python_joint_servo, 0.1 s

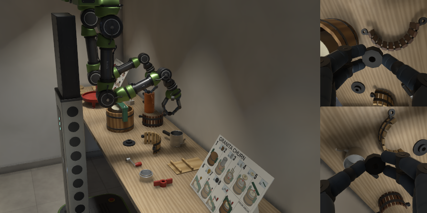R joints 6 -11 125 -7 -83 -164, 416 -262 1057, -11 8 -99, -91 38 13, 20, tips 0 -18 143, 12 18 145, -12 20 146. L joints -8 -4 118 7 -84 161, 457 169 1059, -11 13 -99, 88 -45 -16, 20, tips 0 19 144, 12 -18 146, -12 -18 146. Torso joints 816. Base. Camera -386 -1893 1753, 39 86 -34, 91 -41 2
right.servo_j([0.107, -0.185, 2.180, -0.130, -1.442, -2.860])
right.gripper.move(0.020)
right.move_thumb(0.000, -0.018, 0.143)
right.move_index(0.012, 0.018, 0.145)
right.move_middle(-0.012, 0.020, 0.146)
left.servo_j([-0.145, -0.063, 2.068, 0.120, -1.472, 2.803])
left.gripper.move(0.020)
left.move_thumb(0.000, 0.019, 0.144)
left.move_index(0.012, -0.018, 0.146)
left.move_middle(-0.012, -0.018, 0.146)
torso.move(0.816)
base.move(0.000, 0.000, 0.000)

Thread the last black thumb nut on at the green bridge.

right.servo_j([0.119, -0.120, 2.150, -0.116, -1.478, -2.872])
right.gripper.move(0.006)
right.move_thumb(0.000, -0.011, 0.141)
right.move_index(0.012, 0.013, 0.143)
right.move_middle(-0.012, 0.012, 0.143)
left.servo_j([-0.285, -0.020, 2.063, 0.086, -1.491, 2.870])
left.gripper.move(0.005)
left.move_thumb(0.000, 0.009, 0.141)
left.move_index(0.012, -0.009, 0.143)
left.move_middle(-0.012, -0.012, 0.144)
